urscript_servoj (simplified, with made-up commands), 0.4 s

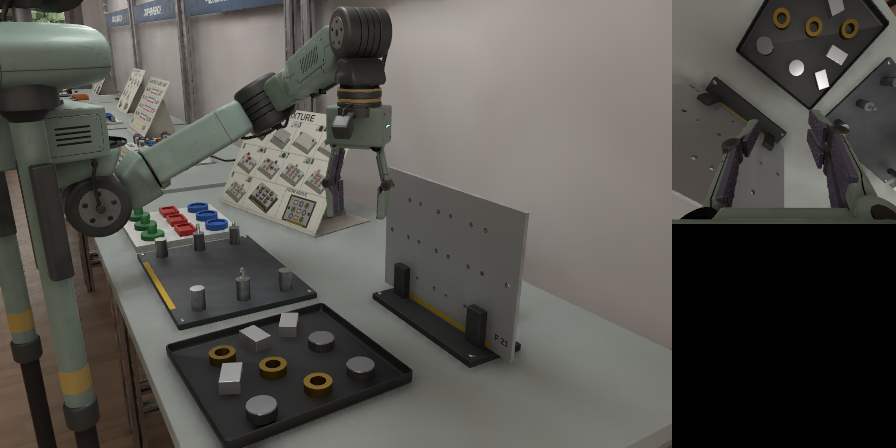R joints 13 114 71 88 65 108 45, 451 -438 1068, -1 0 -100, -43 90 0, 61. Torso joints 614. Base. Camera -142 -1000 1305, 66 68 -31, 72 -70 0
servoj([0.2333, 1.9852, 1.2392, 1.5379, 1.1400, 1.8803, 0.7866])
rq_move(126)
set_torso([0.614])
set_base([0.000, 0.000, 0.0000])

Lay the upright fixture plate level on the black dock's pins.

servoj([0.3077, 2.0364, 1.3121, 1.3098, 1.1557, 1.9024, 0.6544])
rq_move(183)
set_base([0.000, 0.000, -0.0001])
